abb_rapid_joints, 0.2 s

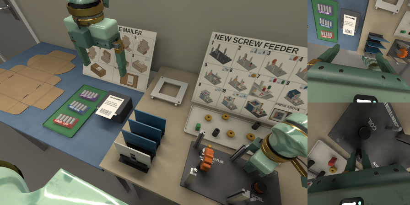R joints 92 45 -111 117 -129 83 -10, 395 -193 889, 0 0 -100, -87 49 -1, 19. L joints 130 63 -108 119 147 -115 92, 394 293 1134, 0 0 -100, 0 -100 0, 110. Torso joints 351. Base. Camera 132 31 1384, 59 26 -76, 39 -92 0
T_ROB_R: MoveAbsJ [91.8,45.4,-110.9,117.0,-128.8,83.3,-9.9], vmax, fine, tool0;
T_ROB_R: g_MoveTo 18.5;
T_ROB_L: MoveAbsJ [130.1,63.3,-108.4,118.9,146.7,-114.7,91.8], vmax, fine, tool0;
T_ROB_L: g_MoveTo 110.0;
Set_torso [351.2];
Set_base [0.0,0.0,0.0];

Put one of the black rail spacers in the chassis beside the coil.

T_ROB_R: MoveAbsJ [91.6,45.2,-110.9,116.8,-128.8,83.3,-9.8], vmax, fine, tool0;
T_ROB_R: g_MoveTo 29.5;
